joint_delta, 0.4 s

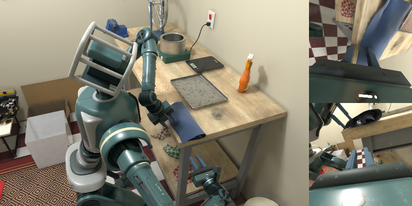R joints 55 78 -89 104 -1 64 -123, 350 -207 818, 0 100 0, 100 0 0, 22. L joints 133 0 -102 128 -88 73 36, 302 -36 901, 52 -1 -85, 85 0 52, 37. Torso joints 245. Base. Camera -39 -773 1647, 27 75 -61, 94 -34 -1

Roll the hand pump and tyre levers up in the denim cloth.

L490486481506477489523500 B500500500
